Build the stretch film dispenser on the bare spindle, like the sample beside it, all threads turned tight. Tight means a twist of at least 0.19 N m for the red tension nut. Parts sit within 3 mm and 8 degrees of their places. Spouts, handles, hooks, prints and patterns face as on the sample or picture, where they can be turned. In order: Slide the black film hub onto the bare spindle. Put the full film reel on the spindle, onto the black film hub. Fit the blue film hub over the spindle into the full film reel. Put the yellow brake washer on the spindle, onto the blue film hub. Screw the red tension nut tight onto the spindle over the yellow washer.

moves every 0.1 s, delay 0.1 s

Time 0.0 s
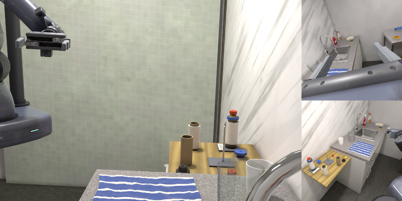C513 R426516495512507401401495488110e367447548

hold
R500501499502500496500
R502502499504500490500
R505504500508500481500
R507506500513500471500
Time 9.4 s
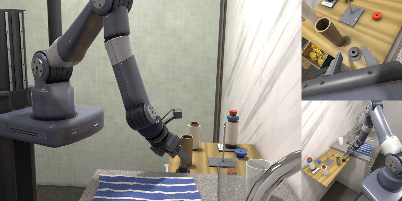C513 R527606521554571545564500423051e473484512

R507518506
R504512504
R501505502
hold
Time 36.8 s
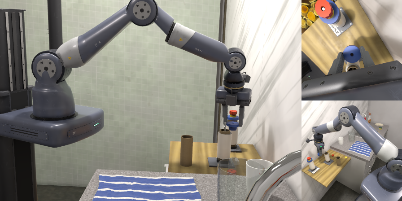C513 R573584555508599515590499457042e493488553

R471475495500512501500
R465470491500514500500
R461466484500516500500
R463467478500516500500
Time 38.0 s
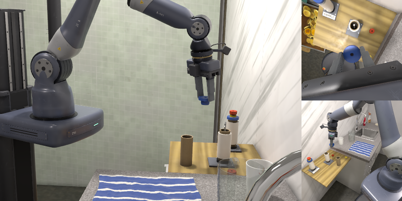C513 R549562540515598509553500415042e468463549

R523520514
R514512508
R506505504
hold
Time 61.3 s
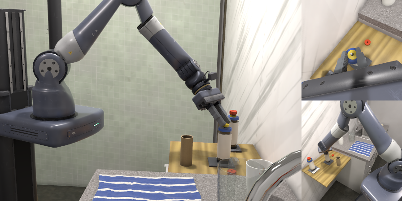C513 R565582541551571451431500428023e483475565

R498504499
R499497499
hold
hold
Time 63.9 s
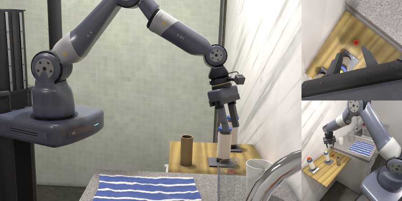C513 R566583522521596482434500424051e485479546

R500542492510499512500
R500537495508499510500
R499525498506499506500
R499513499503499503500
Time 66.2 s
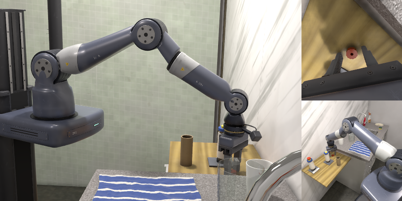C513 R567616518500600500436500423051e500509537

hold
R499499499500500500460
hold
hold
hold
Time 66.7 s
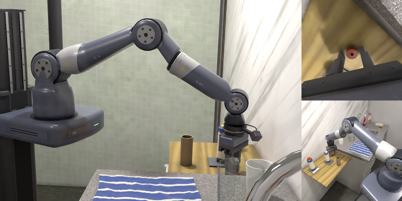C513 R567616518500600500436500423035e500509537

hold
hold
R498496501
R498491501500499500500
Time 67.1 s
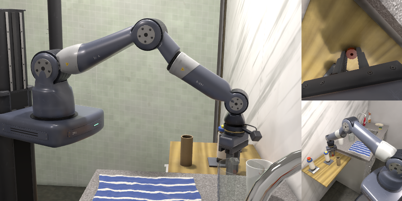C513 R567616518500600500436500423026e500509537

R497482501500497500500
R496472502500495500500
R495461503500493500500
R494454504500491500500
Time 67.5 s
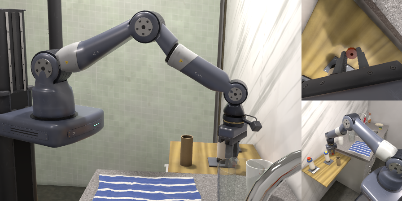C513 R566606519500600500441500419026e498503537

R493452505500490500500
R493451507500490500500
R494454515501490500500
R494463526501490501500
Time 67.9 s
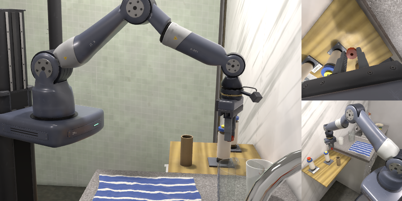C513 R564586522501600500453500412026e492489540

R494471534500491500500
R494481536500492500500
R496488530500494500500
R498493520500496500500
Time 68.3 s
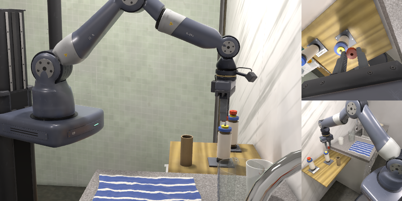C513 R561575536500600500465500406026e486480547

R498496511
R498498504500499500500
hold
hold
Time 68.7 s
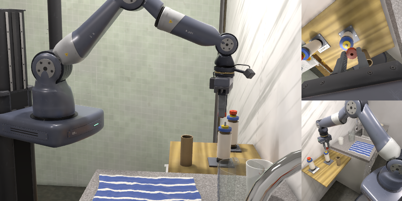C513 R561574540500600500468500405026e486479550

R504501503
R508503506
R507508507
R504510504
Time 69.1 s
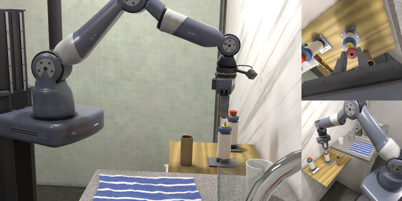C513 R564575542500600500468500405026e487481551

R502509502
R500508500
R499507500
R498507500
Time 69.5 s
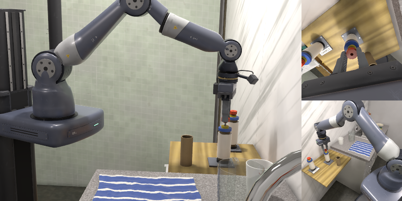C513 R565579543500600500468500405026e489483551

R498504500
hold
hold
R499500500501515500500
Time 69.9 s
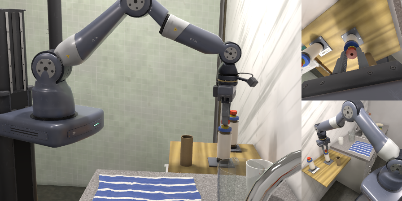C513 R565581543500600500468500405026e490484551

R499500500501531500500
R499500500500543500500
R499500500501551500500
R499500500501554500500
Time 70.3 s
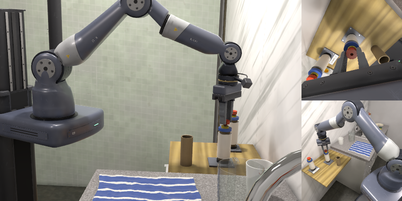C513 R565581543500600500427500431026e490484551

R499500500500553500500
R499500500500539499500
R499500500500526499500
R499500500500520500500
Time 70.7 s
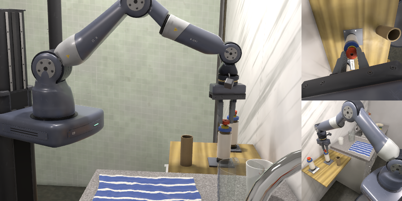C513 R565581543500600500400500492026e490484551

R500500500500518499500
R500500500500518499500
R500500500500520500500
R500500500500533499500
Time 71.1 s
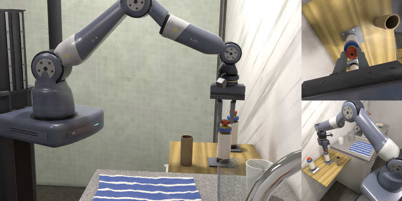C513 R565581543500600500402500520026e490484551

R500500500500544499500
R500500500500538499500
R500500500500525499500
R500500500500519499500
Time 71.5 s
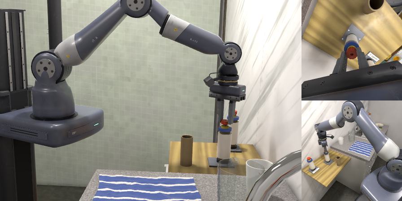C513 R565581543500600500426500567026e490484551

R500500500500518499500
R500500500500518499500
R500500500500521499500
R500500500500533499500
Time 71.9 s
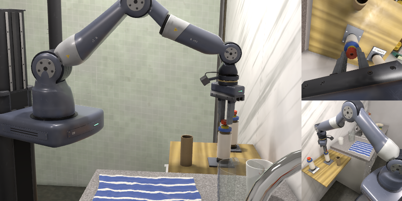C513 R565581543500600500448500585026e490484551

R500500500500546499500
R500500500500553499500
R500500500500555499500
R500500499500554499500
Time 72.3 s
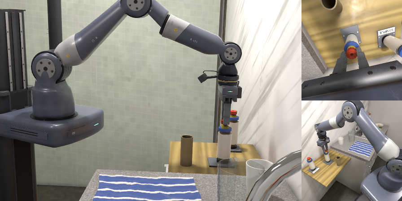C513 R565581543500600500514500599026e490484551

R500500499500555499500
R500500499500555499500
R500500499500556499500
R500500499500554500500
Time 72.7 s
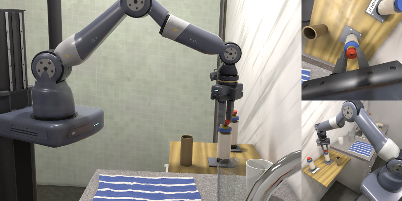C513 R565581543500600500582500557026e490484551

R500499499500554500500
R500499499500555499500
R500499499500555499500
R500499499500555500500
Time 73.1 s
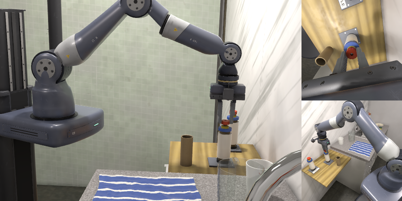C513 R565581543500600500598500479026e490484551

R500499499500555500500
R500499499500554500500
R499499499500554500500
R499499499500546500500
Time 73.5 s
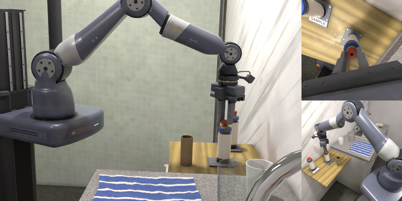C513 R565581543500600500551500414026e490484551

R499499499500537500500
R499499499500521500500
R499499499500507500500
hold
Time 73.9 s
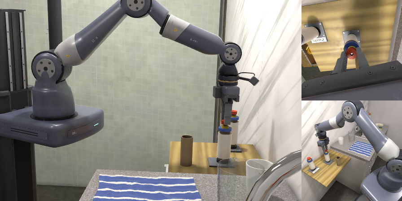C513 R565581543500600500509500400026e490484551

hold
R499499499500498500512
R499499500500493500500
R499500500500482500500
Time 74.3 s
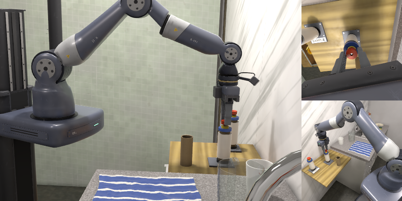C513 R565581543500600500510500401036e490484551

R499499500500469500500
R499499500500458500500
R498499500500449500500
R498499500500447500500
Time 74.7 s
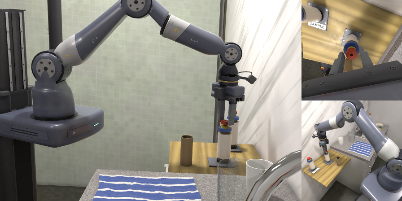C513 R565581543500600500558500418038e490485551

R499498499500445500500
R499499499500446500500
R499499499500445500500
R498499500500445500500
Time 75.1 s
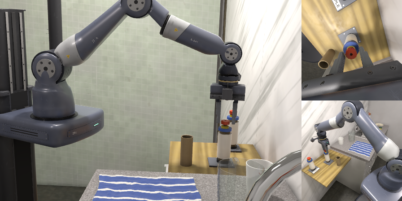C513 R565581543500600500599500486038e490485551

R499499500500445500500
R499499500500445500500
R499499500500446500500
R498499500500446500500
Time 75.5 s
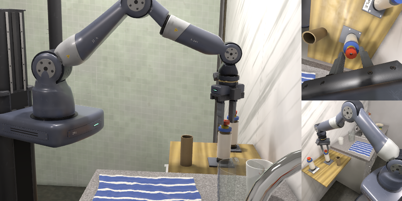C513 R565581543500600500578500563038e490485551

R498499500500445500500
R499499499500446500500
R499499499500446500500
R499499500500446500500
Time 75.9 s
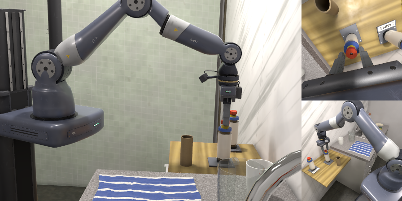C513 R565581543500600500507500600038e490484551

R499499500500446500500
R499499500500445500500
R498499499500446500500
R498499499500445500500
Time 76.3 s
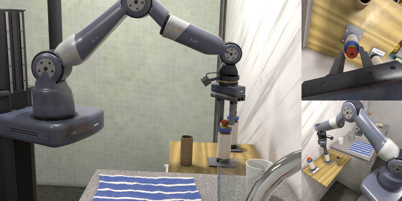C513 R565581543500600500432500574038e490485551

R499499500500445500500
R499499500500445500500
R499499500500445500500
R498498500500446499500
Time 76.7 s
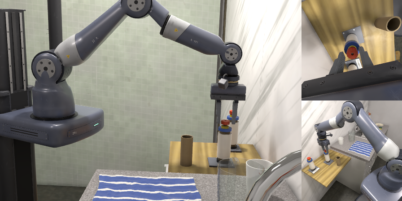C513 R565581543500600500400500500038e490485551

R498498500500445499500
R499499499500445500500
R499500499500446500500
R499499500500454500500
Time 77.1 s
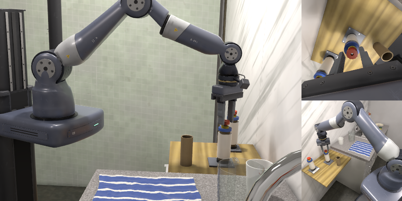C513 R565581543500600500432500427038e490485551

R499498500500464499500
R499499500500478499500
hold
hold
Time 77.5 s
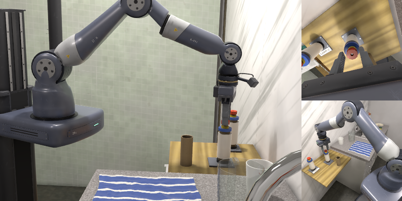C513 R565581543500600500470501405038e490484551

hold
R498499499500502500473
R498499499500507500500
R499499500500518500500
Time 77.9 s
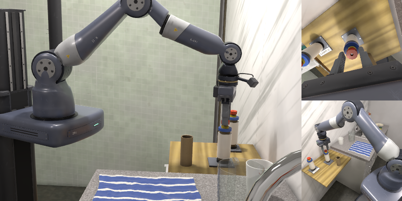C513 R565581543500600500468500405032e490484551

R499499500500530500500
R499499500500542500500
R499499500500551500500
R499499500500554500500
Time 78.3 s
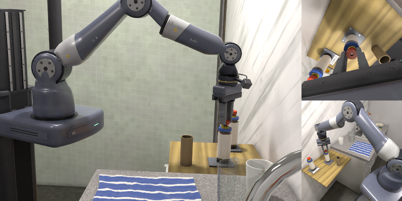C513 R565581543500600500426500433026e490484551

R499499500500553500500
R499499500500540500500
R500499500500526500500
R500499500500519500500
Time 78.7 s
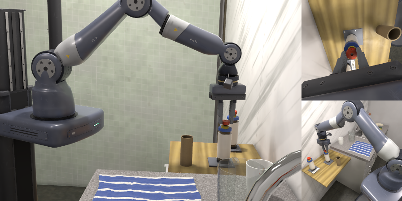C513 R565581542500600500400500494026e490484551

R500499500500518500500
R500499500500518500500
R500499500501520500500
R500499500501533500500
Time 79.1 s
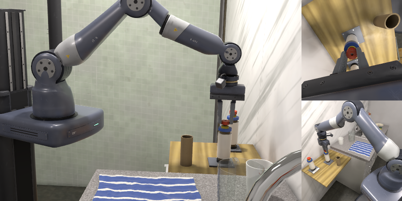C513 R565581542500600500402500522026e490484551

R500499500500544500500
R500499500500537500500
R500499500500525500500
R500499500500519499500
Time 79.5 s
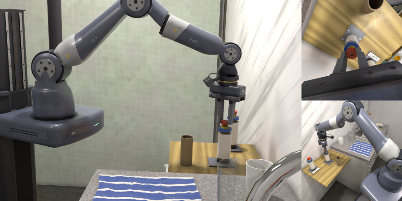C513 R564581543500600500427500569026e490484551

R500499500501518499500
R501499500501518499500
R501499500500521499500
R501499500500533499500
